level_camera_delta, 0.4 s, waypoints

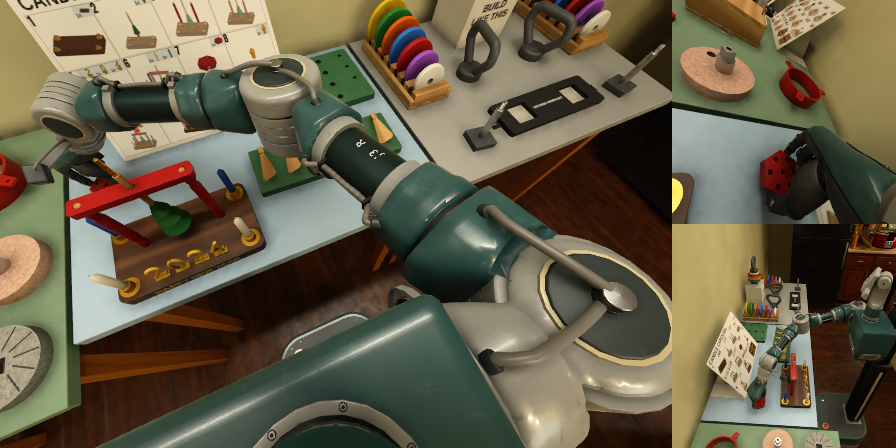R -484 475 307, 1 100 -1, -99 1 13, 35, tips 15 12 124, 15 81 126, 6 44 67, -10 41 60, -21 40 54. Base. Camera 1325, 0 91 41, 100 0 0

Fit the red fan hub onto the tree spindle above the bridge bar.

R519389490500506500485t500506500i500495500m500500500r500500500l500500500 B500500500
